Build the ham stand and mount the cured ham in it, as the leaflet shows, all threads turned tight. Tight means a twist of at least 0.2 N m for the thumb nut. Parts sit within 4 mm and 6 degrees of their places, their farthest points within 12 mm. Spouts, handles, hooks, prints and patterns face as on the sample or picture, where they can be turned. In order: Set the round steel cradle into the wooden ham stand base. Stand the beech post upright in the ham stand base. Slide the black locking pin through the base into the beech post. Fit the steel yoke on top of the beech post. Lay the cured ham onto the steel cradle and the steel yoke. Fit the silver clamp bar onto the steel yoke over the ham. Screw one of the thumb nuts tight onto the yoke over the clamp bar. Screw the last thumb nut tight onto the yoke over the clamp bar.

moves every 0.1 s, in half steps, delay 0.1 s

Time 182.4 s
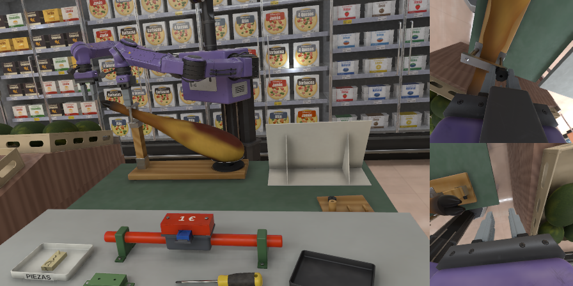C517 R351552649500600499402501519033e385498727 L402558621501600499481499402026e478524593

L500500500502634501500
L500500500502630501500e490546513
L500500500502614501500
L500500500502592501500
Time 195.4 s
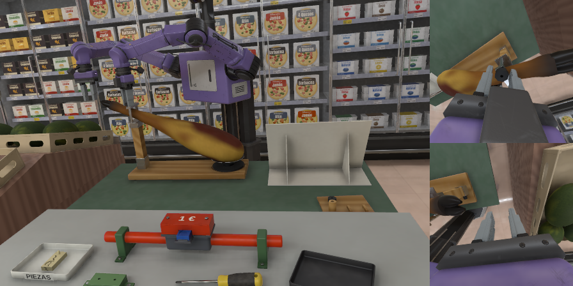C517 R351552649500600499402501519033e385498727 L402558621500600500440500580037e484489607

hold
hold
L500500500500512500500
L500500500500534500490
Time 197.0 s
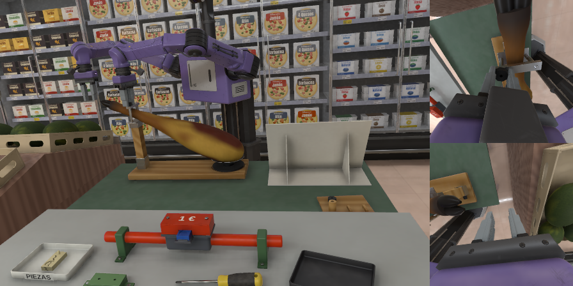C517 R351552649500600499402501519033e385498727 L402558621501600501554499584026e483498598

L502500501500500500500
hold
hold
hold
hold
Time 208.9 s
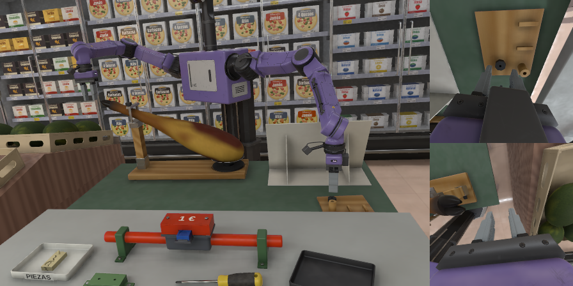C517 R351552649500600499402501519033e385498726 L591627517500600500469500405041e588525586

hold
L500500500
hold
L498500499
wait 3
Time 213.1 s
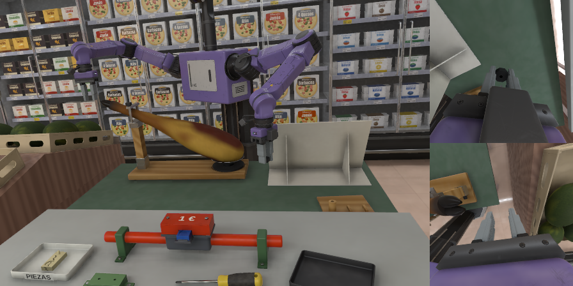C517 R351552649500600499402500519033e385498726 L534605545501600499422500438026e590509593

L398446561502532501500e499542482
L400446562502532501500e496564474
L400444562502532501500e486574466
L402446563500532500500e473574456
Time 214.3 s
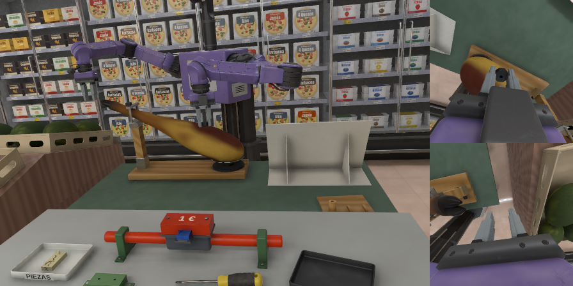C517 R351552649500600499402500519033e385498726 L483576578500600499400500490026e565536571

L406448573500530500500e375464471
Re500498500 L405448575500528500500e378446481
Re500500500 L407450576500528500500e381438493
L407452576501528503500e383438505
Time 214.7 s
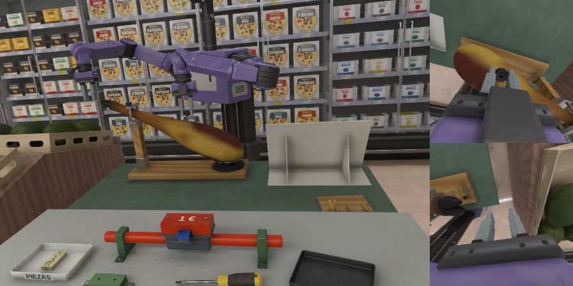C517 R351552649500600499402500519033e385498726 L463566593501600499401501511026e537528565

L404454577501526503500e381450515
L404458577501526503500e381464523
L402462578502524501500e379474533
L402464578502524501500e384474544
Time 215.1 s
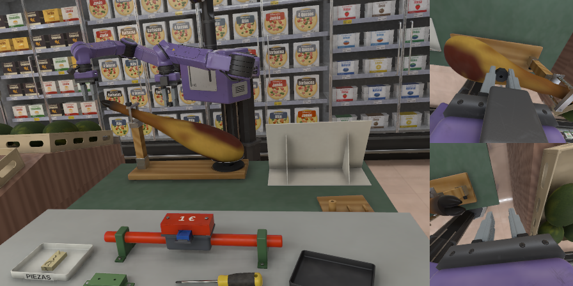C517 R351552649500600499402500519033e385498726 L446557607501600499404501527026e515520568

L399466579502524501500e386476554
L399470579501524503500e392486560
L399474579501522503500e394490570
L398478576501520503500e399494579
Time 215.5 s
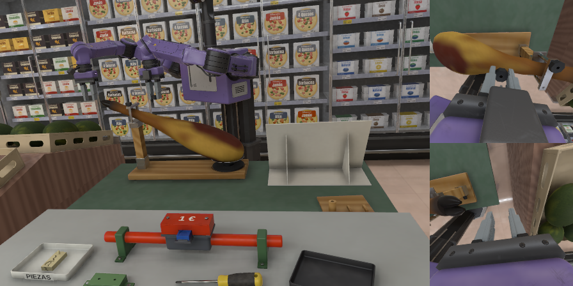C517 R351552649500600499402500519033e385498726 L431552619501600499408502540026e499516576

L397482574501520503500e404496587
L400486571503518503500e417498588
L419490559503514503500e434500578
L442494540501510503500e458502558
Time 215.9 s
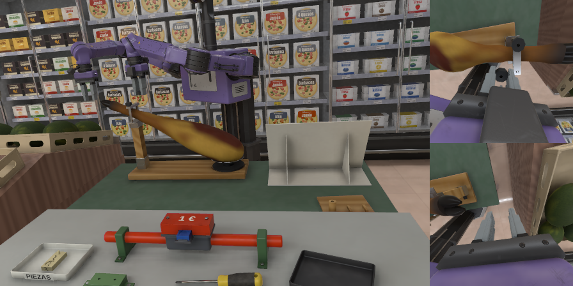C517 R351552649500600499402500519033e385498726 L410548634501600499415501552026e479514595

L470496520e478506532
Le491506511
L498500499
L501500498502500501500
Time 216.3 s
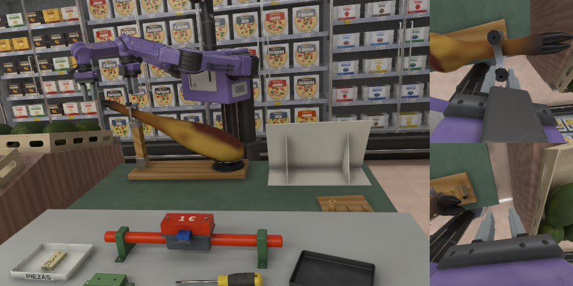C517 R351552649500600499402501519033e385498726 L405547638500600499416501555026e476515599

hold
hold
hold
L500500500
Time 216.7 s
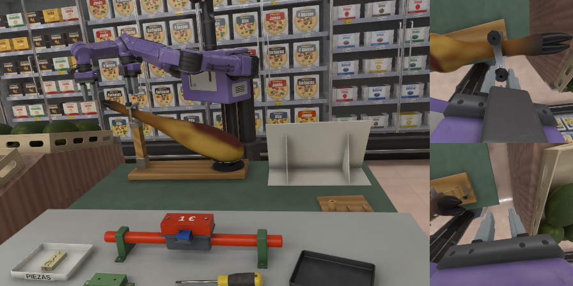C517 R351552649500600499402501519033e385498726 L405548638500600500416500555026e476515599

hold
hold
L502508501
L503516503
L506528507
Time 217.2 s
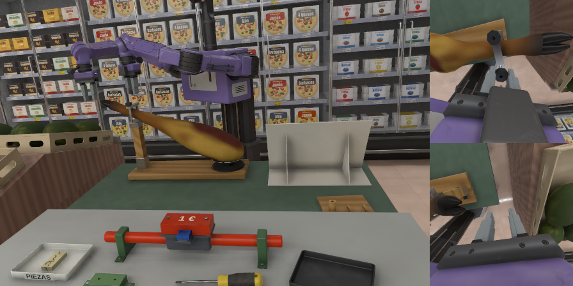C517 R351552649500600499402501519033e385498726 L405548638500600500416500555026e476515599

L507536509
L505538509
L503536503
L502526501502500501500e501522494
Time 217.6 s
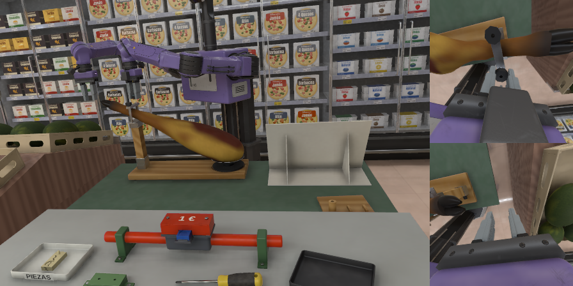C517 R351552649500600499402501519033e385498726 L406555639500600500416500555026e476519598

L500518500e500522496
hold
hold
hold
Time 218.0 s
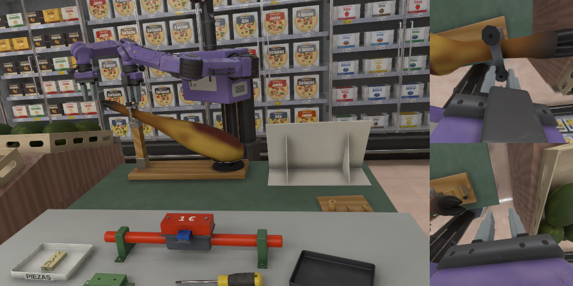C517 R351552649500600499402501519033e385498726 L406557639500600500416500555026e476521597

hold
L500502500500518500500
L500502500500540500500
L500502500502576501500e494534504
L500502500502606501500
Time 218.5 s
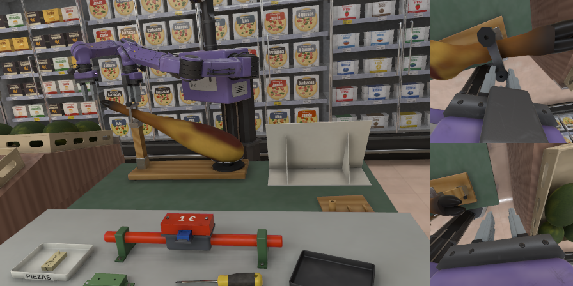C517 R351552649500600499402501519033e385498726 L406557639500600500425500566026e476522597

L500502500502626501500
L500502500500634500500e498518504
L500502500499636502500e500506500
L501502498499636502500e501502498
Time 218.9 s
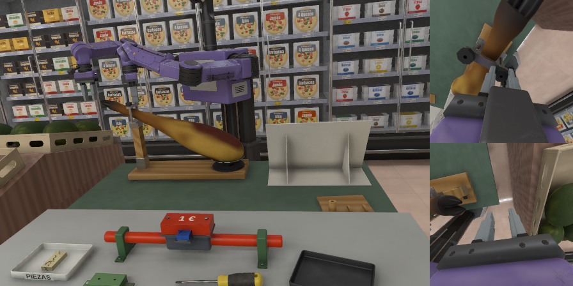C517 R351552649500600499402501519033e385498726 L406557639501600500502500600026e474527599

L501502498499636502500e501504498
L501502498499636502500e501504498
L501502498499634502500e501500498
L501502498499634502500e501498498
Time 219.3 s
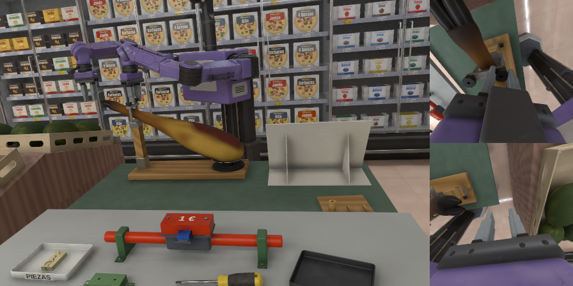C517 R351552649500600499402501519033e385498726 L406557639501600500568499573026e474527599

L501502498499636502500e501502498
L501502498499636502500e500508500
L500502500501636503500e501504498
L500502500501636503500e501502498
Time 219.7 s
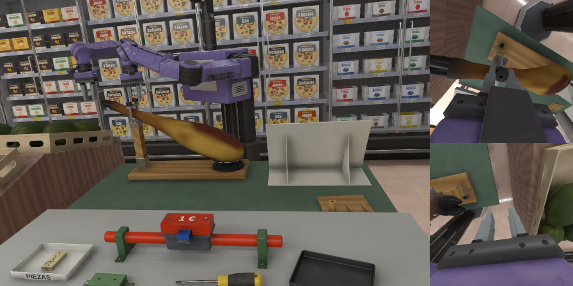C517 R351552649500600499402501519033e385498726 L406557639501600500599499488026e474527599

L500502500501636503500e501504498
L500502500501636503500e504506495
L500502500501636503500e501508498
L500502500501636503500e502502496
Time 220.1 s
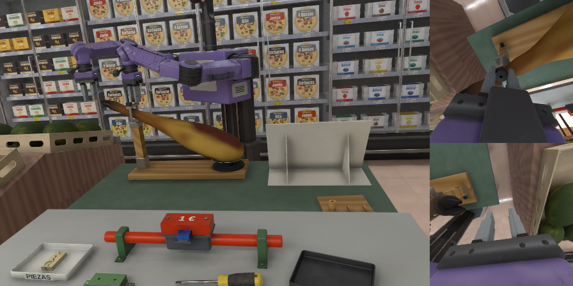C517 R351552649500600499402501519033e385498726 L406558639501600500558499418026e474527599

L500502500501636503500e501508498
L500502500501634503500e502504496
L500502500501634503500e502502496
L500502500502634501500
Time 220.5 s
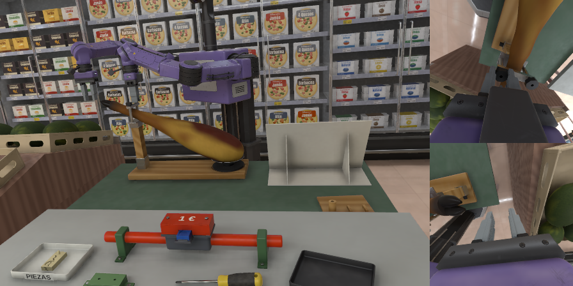C517 R351552649500600499402501519033e385498726 L406558639501600499489499401026e474527599

L500502500502634501500e498516499
L500502500502630501500
L500502500502606501500
L500502500502576501500
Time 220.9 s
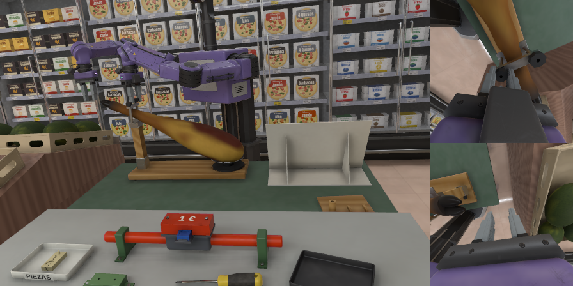C517 R351552649500600499402501519033e385498726 L406558639500600499416500446026e474530599

L500502500502540501500
L500502500502518501500
hold
hold
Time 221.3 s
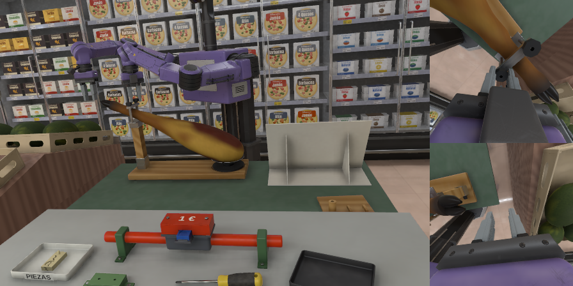C517 R351552649500600499402501519033e385498726 L406558639500600499407500463026e474532600

hold
L500502500502498501511
hold
hold
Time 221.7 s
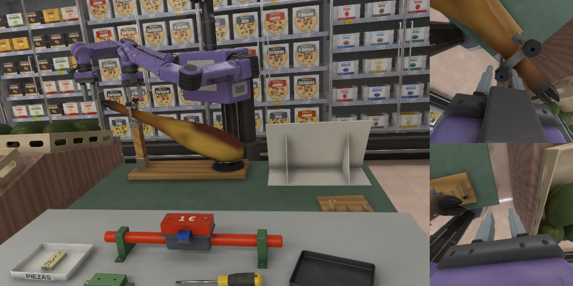C517 R351552649500600499402501519033e385498726 L406558639500600500407500462037e474532600

hold
L500498500500486500500
L500498500500460500500
L500500500500426500500e504476491
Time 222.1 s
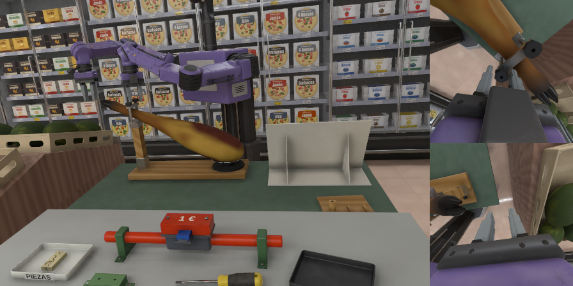C517 R351552649500600499402501519033e385498726 L406558639500600500409500458037e474532600

L500500500500396500500
L502500501500376500500e507456490
L501498498500368500500
L502498501500366500500e509450493
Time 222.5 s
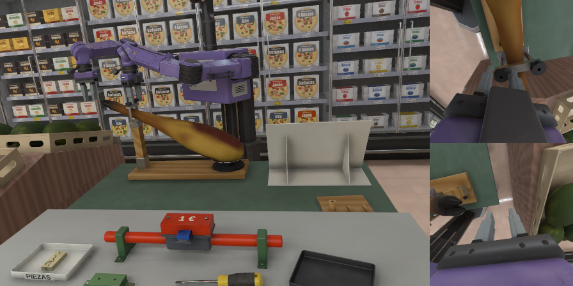C517 R351552649500600499402501519033e385497726 L406558639500600500462500407037e475524597

L500498500500366500500
L501500498500366500500e512450497
L501500498500366500500
L500500500500366500500e512452503
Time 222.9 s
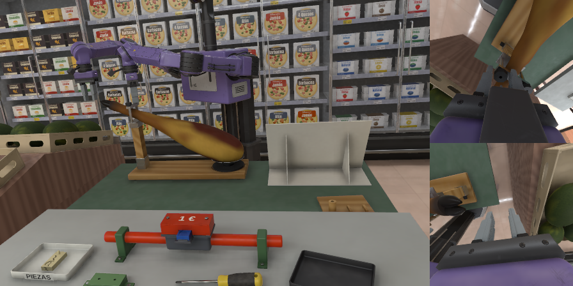C517 R351552649500600499402501519033e385498726 L406558639500600500534500406037e477516597

L500498500500366500500
L500498500500366500500e511452511
L500498500500368500500
L502500501500368500500e510452517
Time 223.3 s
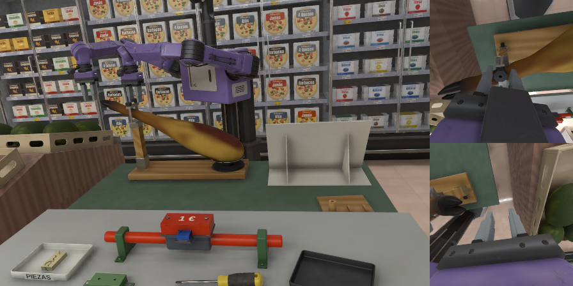C517 R351552649500600499402501519033e385498726 L406558639500600500592500462037e479507598

L502500501500366500500
L502500501500366500500e508454523
L500498500500366500500
L500498500500366500500e508458527
